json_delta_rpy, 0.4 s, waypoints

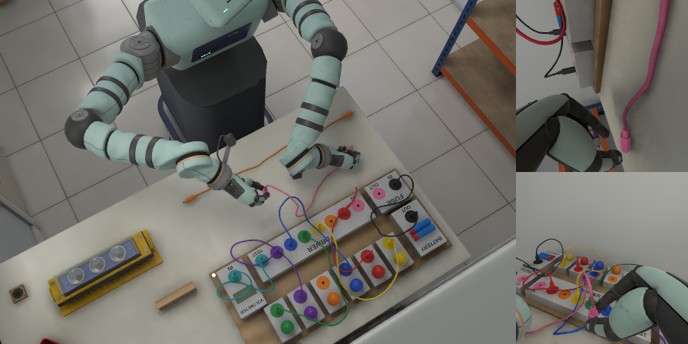R 657 -141 1017, 0 63 -78, 100 1 0, 1, tips 11 29 105, 13 49 106, 5 37 56. L 624 149 869, -41 68 -61, -83 -55 -6, 10, tips 13 -23 104, 13 -55 105, 5 -37 62. Base. Camera 1042 -359 2180, -34 18 -92, 49 87 -1

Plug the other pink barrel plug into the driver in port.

{"right": {"position": {"x": -0.4, "y": 0.7, "z": 0.5}, "rotation": {"roll": -0.5, "pitch": 0.1, "yaw": -0.2}, "grip": 0.00, "thumb": {"thumb_x": 0.9, "thumb_y": 7.3, "thumb_z": -1.9}, "index": {"index_x": 1.2, "index_y": -7.4, "index_z": -2.4}, "middle": {"middle_x": 0.0, "middle_y": -0.1, "middle_z": -0.9}}, "left": {"position": {"x": -0.2, "y": 0.6, "z": -18.8}, "rotation": {"roll": -0.2, "pitch": -0.3, "yaw": 0.0}, "grip": 0.12, "thumb": {"thumb_x": 0.0, "thumb_y": 0.2, "thumb_z": 0.0}, "index": {"index_x": 0.0, "index_y": -1.4, "index_z": 0.2}, "middle": {"middle_x": 0.1, "middle_y": -0.2, "middle_z": 0.2}}}
